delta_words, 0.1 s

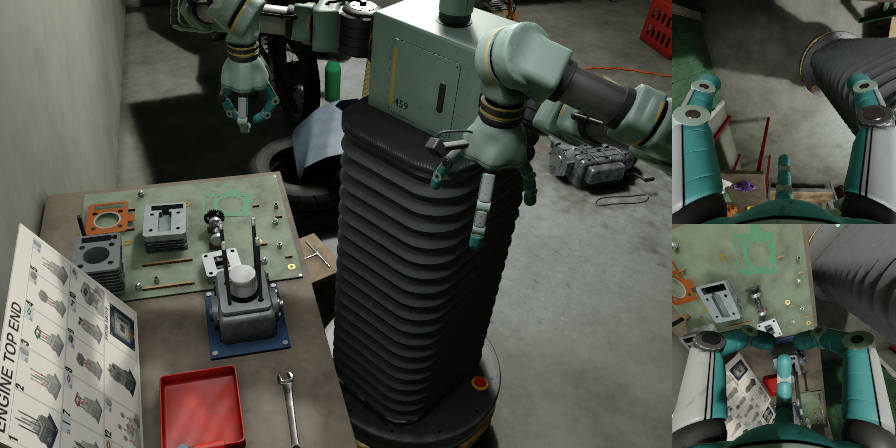R -158 685 1149, 0 100 1, 85 0 -52, 23, tips 0 -19 132, 17 10 132, -17 10 132. L 235 585 766, 0 100 0, -72 0 70, 142, tips 0 82 147, 71 -41 147, -71 -41 147. Base. Camera 971, 2 63 77, 100 -3 0

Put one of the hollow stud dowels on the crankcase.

R right 26 down 60 near 23 ccw 21 open 1i500500500m500500500 L right 0 B500500500
